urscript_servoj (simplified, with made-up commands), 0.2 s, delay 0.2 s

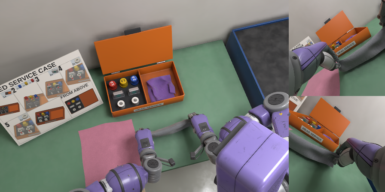R joints 80 34 -107 134 -5 -107 107, 397 -71 67, 38 -5 -92, 91 -12 39, 2, tips 17 46 121, 21 71 126, 6 56 124, -11 43 56. L joints 89 58 -115 135 -11 -71 102, 424 140 65, 39 -5 -92, -91 13 -39, 0, tips 16 -40 125, 20 -54 126, 4 -50 126, -13 -47 122. Torso joints 494. Base. Camera 69 255 1300, 39 -13 -91, -38 -93 -3
right: servoj([1.3953, 0.5904, -1.8621, 2.3368, -0.0821, -1.8647, 1.8650])
right: rq_move(249)
right: set_thumb([0.017, 0.046, 0.121])
right: set_index([0.021, 0.071, 0.126])
right: set_middle([0.006, 0.056, 0.124])
right: set_ring([-0.011, 0.043, 0.056])
left: servoj([1.5618, 1.0086, -2.0094, 2.3611, -0.1950, -1.2323, 1.7754])
left: rq_move(255)
left: set_thumb([0.016, -0.040, 0.125])
left: set_index([0.020, -0.054, 0.126])
left: set_middle([0.004, -0.050, 0.126])
left: set_ring([-0.013, -0.047, 0.122])
set_torso([0.494])
set_base([0.000, 0.000, 0.0000])

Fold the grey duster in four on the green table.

right: servoj([1.3926, 0.6148, -1.8168, 2.2672, 0.0142, -1.7484, 1.8476])
right: rq_move(254)
right: set_thumb([0.016, 0.052, 0.119])
right: set_middle([0.006, 0.050, 0.121])
left: servoj([1.5731, 0.9714, -1.9937, 2.2784, -0.0802, -1.1624, 1.7521])
left: set_thumb([0.016, -0.057, 0.118])
left: set_index([0.020, -0.046, 0.122])
left: set_middle([0.005, -0.043, 0.123])
set_base([0.000, 0.000, 0.0002])
